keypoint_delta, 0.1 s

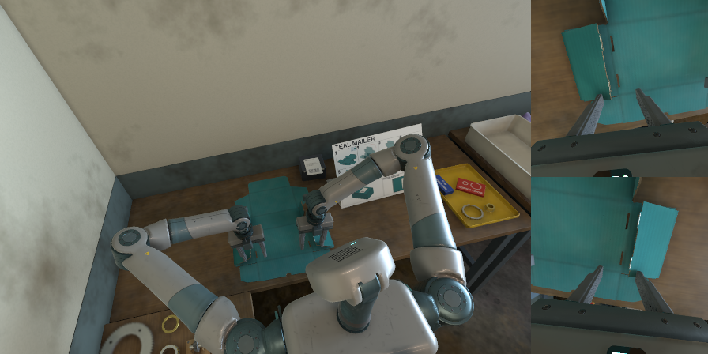R 71 1056 647, -8 100 -2, 98 8 16, 71. L -162 1056 610, 8 100 1, 99 -8 15, 70. Base. Camera 1101, -8 71 70, 99 11 0

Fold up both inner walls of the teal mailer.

R496517497498498499489502498 L506517498500498501510502502 B500500500
